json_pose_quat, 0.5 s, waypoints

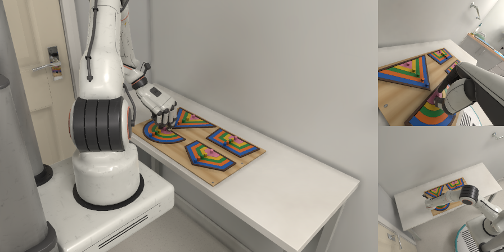R 492 292 33, 11 2 -99, 31 -95 2, 6, tips 21 47 176, 22 85 178, 9 63 90, -14 60 80, -31 58 73. Base. Camera -235 -553 690, 62 60 -51, 71 -70 3
{"arm": {"position": [0.492, 0.292, 0.033], "rotation": [0.001, 0.986, 0.156, 0.055], "gripper": 0.006, "thumb": [0.021, 0.047, 0.176], "index": [0.022, 0.085, 0.178], "middle": [0.009, 0.063, 0.090], "ring": [-0.014, 0.060, 0.080], "little": [-0.031, 0.058, 0.073]}, "base": [0.000, 0.000, 0.000]}

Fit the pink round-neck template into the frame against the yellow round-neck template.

{"arm": {"position": [0.492, 0.292, 0.058], "gripper": 0.005, "thumb": [0.022, 0.047, 0.176], "middle": [0.009, 0.060, 0.103], "ring": [-0.014, 0.056, 0.091], "little": [-0.030, 0.056, 0.084]}}
